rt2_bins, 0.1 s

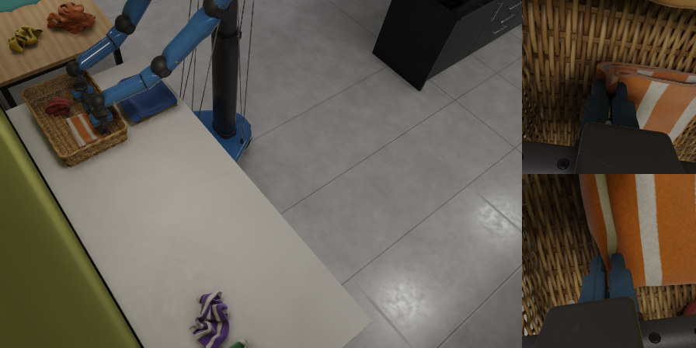R 652 -77 849, 9 35 -93, 100 0 9, 8. L 652 69 845, 9 -14 -99, 100 0 9, 8. Base. Camera 967 1531 2554, -39 -40 -83, -79 61 8

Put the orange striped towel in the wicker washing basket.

0 128 128 128 128 128 128 194 128 128 128 128 128 128 194 128 128 128
